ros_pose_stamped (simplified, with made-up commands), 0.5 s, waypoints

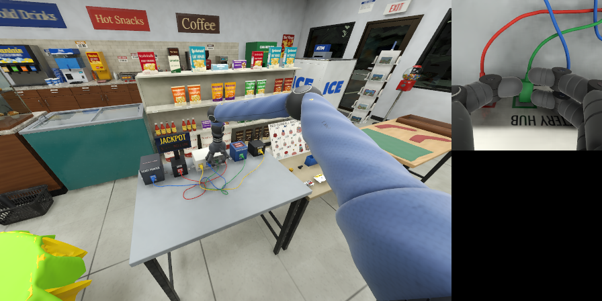R 928 -162 50, -1 4 -100, -14 99 4, 8, tips 0 -17 158, 15 11 159, -15 16 160. Base. Head -14 33. Camera 145 -26 686, 81 -20 -55, -24 -97 0
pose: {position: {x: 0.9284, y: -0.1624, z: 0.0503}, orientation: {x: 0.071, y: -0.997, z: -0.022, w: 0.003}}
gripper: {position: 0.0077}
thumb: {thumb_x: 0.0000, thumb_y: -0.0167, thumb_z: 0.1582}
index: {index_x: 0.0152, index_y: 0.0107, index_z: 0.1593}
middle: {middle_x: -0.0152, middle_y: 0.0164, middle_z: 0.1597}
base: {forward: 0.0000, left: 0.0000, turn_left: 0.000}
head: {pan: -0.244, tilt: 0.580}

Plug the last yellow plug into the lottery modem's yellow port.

pose: {position: {x: 0.9383, y: -0.1609, z: 0.0506}, orientation: {x: 0.070, y: -0.997, z: -0.022, w: 0.003}}
gripper: {position: 0.0034}
thumb: {thumb_x: 0.0000, thumb_y: -0.0139, thumb_z: 0.1568}
index: {index_x: 0.0152, index_y: 0.0100, index_z: 0.1590}
middle: {middle_x: -0.0152, middle_y: 0.0134, middle_z: 0.1586}
